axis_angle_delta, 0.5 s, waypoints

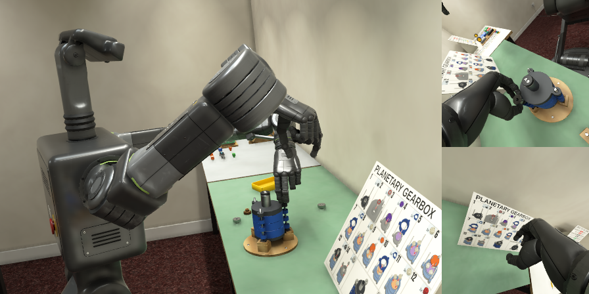R 415 -241 352, 0 0 -100, 70 -71 0, 21, tips 15 22 124, 15 72 126, 6 44 74, -10 40 66, -22 39 59. L 530 33 141, 0 0 -100, 58 82 0, 19, tips 14 -29 124, 24 -63 125, 6 -63 125, -10 -43 56, -22 -41 50. Base. Camera -137 -1047 628, 40 88 -24, 89 -44 -12

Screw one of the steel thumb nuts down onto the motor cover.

right position: 0.0 0.1 0.0; gripper: 2.1; thumb: 0.0 0.0 0.0; index: 0.0 -0.1 0.0; middle: 0.0 0.0 0.0; ring: 0.0 0.0 0.0; little: 0.0 -0.1 -0.1
left position: 0.0 0.1 0.1; rotation: 0.00 0.00 1.00 48.1; gripper: 2.6; thumb: 0.1 0.4 0.0; index: 0.0 -0.4 0.0; middle: 0.0 -0.3 0.0; ring: 0.0 0.0 0.0; little: 0.0 0.0 0.0
base: 0.0 0.0 0.0
